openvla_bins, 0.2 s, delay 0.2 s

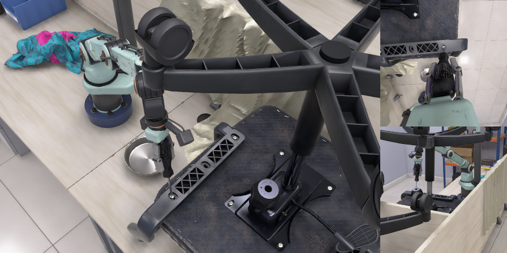R -55 71 827, 9 73 67, -52 61 -60, 31. Camera 1828, 0 -61 -79

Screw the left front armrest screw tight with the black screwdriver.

128 128 128 128 128 128 62
